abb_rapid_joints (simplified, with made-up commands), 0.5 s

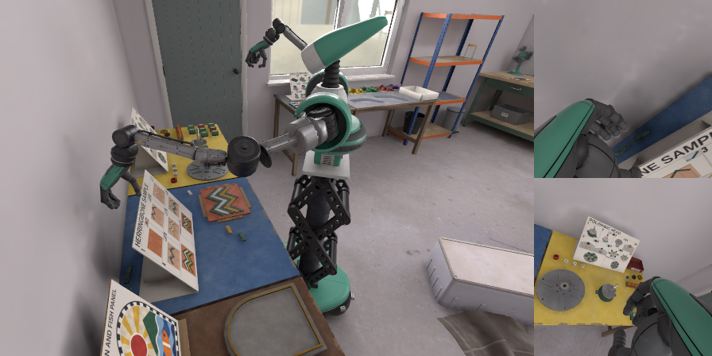R joints -32 98 74 113 97 -91 26, 390 -342 552, 0 0 -100, 100 10 0, 11, tips 18 28 107, 18 65 108, 6 44 74, -10 40 66, -22 39 59. L joints 74 49 -51 48 54 -81 24, 592 504 298, -22 -13 -97, -82 -50 26, 53, tips 15 -13 124, 21 -81 126, 4 -80 125, -12 -81 122, -28 -83 109. Torso joints 380. Base. Camera 10 1082 837, 17 -82 -55, -97 -23 3
T_ROB_R: MoveAbsJ [-32.2,97.6,74.1,113.0,96.8,-90.8,25.9], v10, fine, tool0;
T_ROB_R: g_MoveTo 10.9;
T_ROB_R: Set_thumb [17.8,28.5,106.7];
T_ROB_R: Set_index [17.5,65.2,107.7];
T_ROB_R: Set_middle [6.2,43.6,74.0];
T_ROB_R: Set_ring [-9.7,40.1,65.9];
T_ROB_R: Set_little [-21.5,39.5,59.2];
T_ROB_L: MoveAbsJ [74.2,48.6,-50.7,48.3,54.4,-81.4,24.3], v10, fine, tool0;
T_ROB_L: g_MoveTo 52.6;
T_ROB_L: Set_thumb [14.8,-13.3,124.2];
T_ROB_L: Set_index [20.9,-81.2,125.6];
T_ROB_L: Set_middle [4.1,-80.4,125.4];
T_ROB_L: Set_ring [-12.4,-80.9,121.6];
T_ROB_L: Set_little [-27.9,-83.2,109.4];
Set_torso [379.7];
Set_base [0.0,0.0,0.0];

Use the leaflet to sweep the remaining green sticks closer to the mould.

T_ROB_R: MoveAbsJ [-32.2,97.6,74.0,112.9,96.8,-90.8,25.9], v10, fine, tool0;
T_ROB_R: g_MoveTo 11.2;
T_ROB_R: Set_thumb [17.8,28.5,106.3];
T_ROB_R: Set_index [17.5,65.0,107.6];
T_ROB_R: Set_middle [6.2,43.9,73.4];
T_ROB_R: Set_ring [-9.8,39.7,65.6];
T_ROB_R: Set_little [-21.3,39.5,59.2];
T_ROB_L: MoveAbsJ [63.0,54.9,-49.6,64.1,56.6,-79.0,32.0], v150, fine, tool0;
T_ROB_L: g_MoveTo 36.5;
T_ROB_L: Set_thumb [14.9,-21.0,124.2];
T_ROB_L: Set_index [20.9,-71.5,125.7];
T_ROB_L: Set_middle [4.1,-72.9,125.4];
T_ROB_L: Set_ring [-12.4,-73.5,121.7];
T_ROB_L: Set_little [-28.0,-74.4,109.4];
Set_base [0.0,-0.1,0.0];
